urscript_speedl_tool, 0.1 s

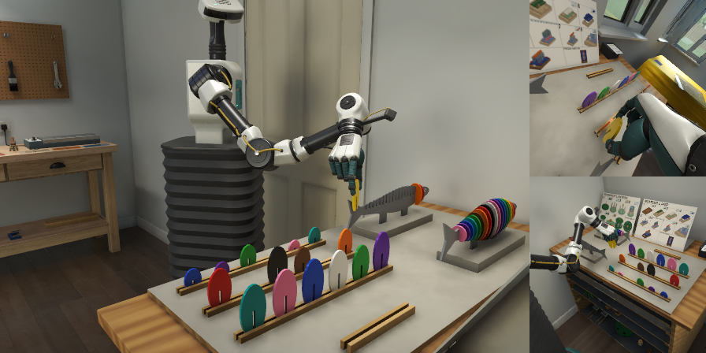R 228 256 1010, 13 99 -9, -45 -2 -89, 27, tips 15 18 124, 15 75 125, 6 45 63, -10 41 57, -22 42 51. Base. Camera 439, 0 22 98, 100 1 0

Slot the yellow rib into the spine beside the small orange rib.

speedl(in_tool([0.127, -0.249, -0.052, 0.16, -0.02, -0.88]), a=5)
rq_move(223)
set_thumb([0.000, 0.000, 0.000])
set_index([0.000, 0.000, 0.000])
set_middle([0.000, 0.000, 0.000])
set_ring([0.000, 0.000, 0.000])
set_little([0.000, 0.000, 0.000])
set_base([0.000, 0.000, 0.00])
